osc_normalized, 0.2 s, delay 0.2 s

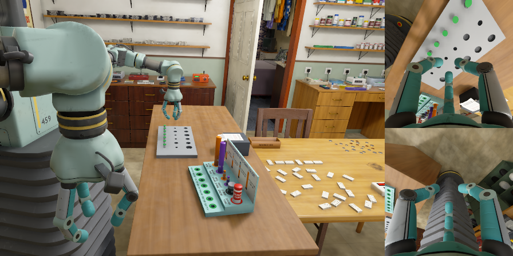R 391 -321 303, 1 0 -100, -95 -32 -1, 43, tips 0 -29 147, 26 15 147, -25 15 146. L 283 645 130, 0 -1 -100, 7 100 -1, 27, tips 0 21 146, 19 -11 147, -19 -11 146. Base. Camera 579 -617 592, -14 92 -37, 98 17 4

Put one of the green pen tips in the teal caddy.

[0.000, 0.002, 0.001, 0.000, 0.000, 0.000, 0.40, 0.000, 0.000, 0.000, 0.000, 0.000, 0.000, 0.000, 0.000, 0.000, -0.116, 0.174, -0.137, 0.000, 0.000, 0.000, 0.61, 0.000, 0.000, 0.000, 0.000, 0.000, 0.000, 0.000, 0.000, 0.000, 0.000, 0.000, 0.000]
